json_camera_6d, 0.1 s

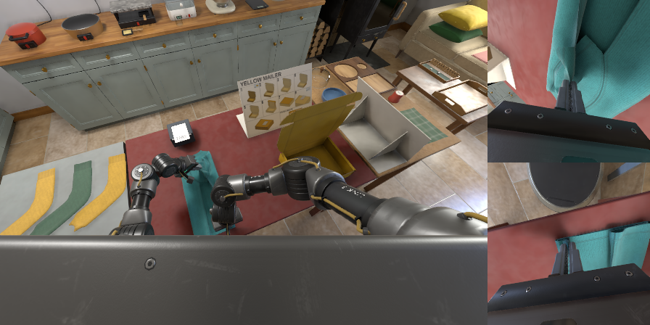R -63 263 765, -1 50 86, -92 33 -20, 5. L -222 23 886, 39 6 92, -77 57 29, 3. Base. Head 0 60. Camera 824, 0 -50 -87
{"right": {"position": [-0.063, 0.263, 0.765], "rotation": [0.382, 0.799, -0.464, -0.924, 0.327, -0.198], "gripper": 0.005}, "left": {"position": [-0.222, 0.023, 0.886], "rotation": [0.507, 0.820, -0.266, -0.770, 0.569, 0.288], "gripper": 0.003}, "base": [0.000, 0.000, 0.000], "head": [0.000, 1.048]}

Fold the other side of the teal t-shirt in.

{"right": {"position": [-0.066, 0.265, 0.766], "rotation": [0.381, 0.800, -0.464, -0.924, 0.326, -0.199], "gripper": 0.006}, "left": {"position": [-0.229, 0.031, 0.892], "rotation": [0.531, 0.806, -0.262, -0.744, 0.591, 0.313], "gripper": 0.000}, "base": [0.000, 0.000, 0.000], "head": [0.002, 1.048]}
